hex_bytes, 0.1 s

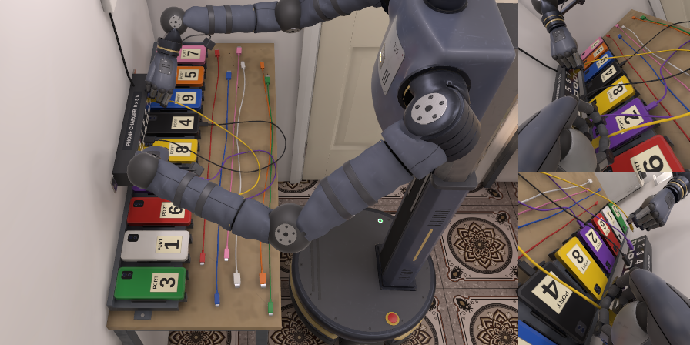R -268 1031 970, -34 94 0, 1 0 -100, 0, tips 18 41 106, 19 54 108, 7 45 64, -10 42 59, -22 41 52. L -233 1016 699, -8 100 4, 7 4 -100, 0, tips 19 -40 107, 21 -53 109, 6 -45 63, -10 -43 56, -22 -42 51. Base. Camera 1144, 0 82 58, 100 0 0

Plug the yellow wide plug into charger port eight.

81B7FF7EC800800800FFF7FB7E380F7F681F80F80080D80C8017FA80E8008008008247E280C81D8027FEFFF7FB80D8007FF7EF809800806812800800800800800800800800800
